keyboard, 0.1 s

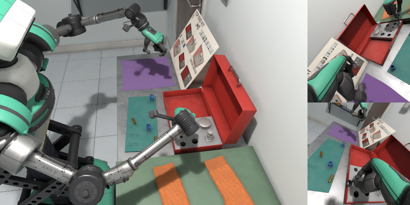R 58 715 579, -15 98 12, 23 -9 97, 0, tips 15 39 124, 17 55 126, 6 44 68, -10 41 60, -22 41 55. L -17 641 965, 1 100 1, -91 0 40, 29, tips 16 -17 107, 16 -77 108, 7 -44 74, -10 -40 65, -21 -40 59. Base. Camera 836, -2 70 71, 100 3 0

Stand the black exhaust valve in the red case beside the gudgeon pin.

R> d23 r2 s5 i1 e3 j1 thumb 1 1 0 index 0 -1 -1
